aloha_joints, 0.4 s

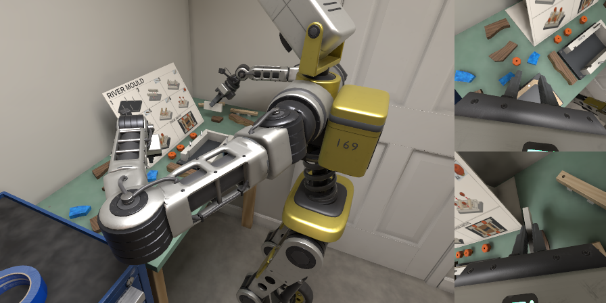R joints 43 66 -48 90 -105 48 19, 556 -368 81, 60 23 -77, 5 -97 -25, 11. L joints 73 73 -77 121 -98 53 3, 448 213 147, 41 -42 -81, -71 -70 0, 35. Torso joints 455. Base. Camera -71 671 614, 39 -74 -55, -88 -48 2
[1.273, 1.266, -1.352, 2.112, -1.711, 0.933, 0.058, 0.31, 0.752, 1.147, -0.838, 1.578, -1.833, 0.841, 0.340, 0.10, 0.455, 0.000, 0.000, 0.000]

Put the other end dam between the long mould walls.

[1.273, 1.266, -1.352, 2.112, -1.713, 0.934, 0.059, 0.31, 0.645, 1.329, -0.841, 2.036, -2.111, 0.877, 0.747, 0.00, 0.455, 0.000, 0.000, 0.000]
